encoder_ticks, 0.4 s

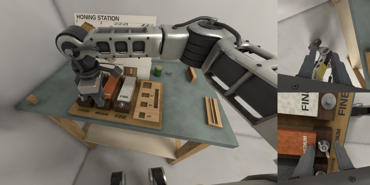R joints 93 -6 -90 82 -87 90 -5, 372 117 74, 0 0 -100, -100 -6 0, 38. L joints 128 99 -107 129 -81 109 -106, 270 389 131, 0 0 -100, 67 -75 0, 30. Torso joints 391. Base. Head -5 48. Camera 118 -7 382, 66 -6 -75, -9 -100 0
3105,1978,1027,2983,1055,3077,1990,38,3503,3176,827,3521,1125,3289,847,30,391,0,0,2048,1991,2597

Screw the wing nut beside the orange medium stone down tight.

3105,1978,1027,2982,1055,3077,1989,8,3503,3176,827,3520,1125,3288,847,30,391,0,0,2048,1991,2597
